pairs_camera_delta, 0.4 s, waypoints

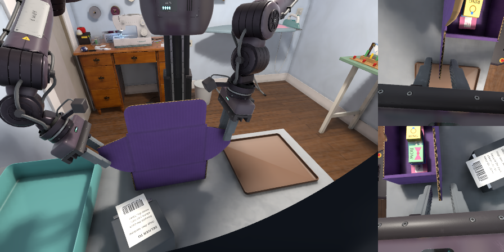R -221 84 526, 55 58 60, 22 59 -78, 30. L 102 17 565, -17 81 56, -22 -59 78, 30. Base. Camera 1371, 1 -80 -60

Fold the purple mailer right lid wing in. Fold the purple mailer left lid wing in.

R: position x=+0 y=+0 z=+0 grip=-28 | L: position x=+0 y=+1 z=+1 grip=-28 | base forward=+0 left=+0 turn_left=+0.0
